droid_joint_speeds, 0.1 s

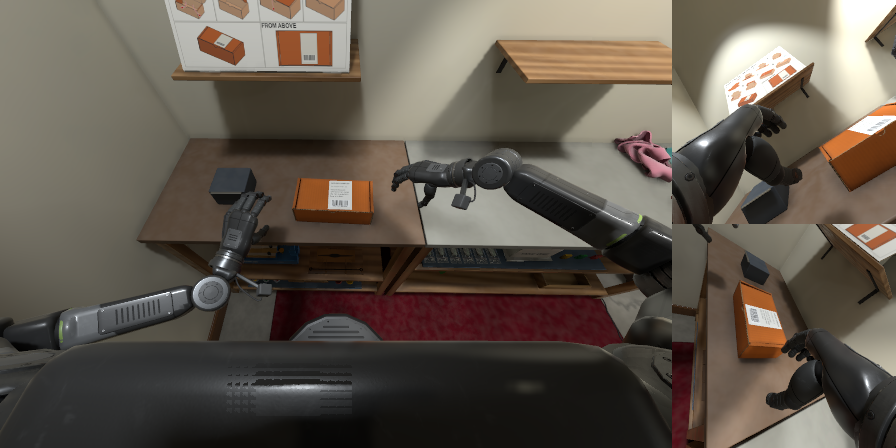R joints 50 61 -62 106 84 -41 -19, 463 -204 909, 10 14 -99, 60 78 17, 70, tips 14 4 124, 21 89 125, 4 90 126, -13 89 122, -28 92 108. L joints 15 63 -70 127 107 57 -65, 390 184 924, 81 -20 -55, -54 14 -83, 70, tips 15 -4 124, 21 -89 125, 4 -89 125, -13 -90 122, -27 -92 108. Torso joints 334. Base. Head 0 58. Camera 66 0 1410, 52 0 -86, 0 -100 0

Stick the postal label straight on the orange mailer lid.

done
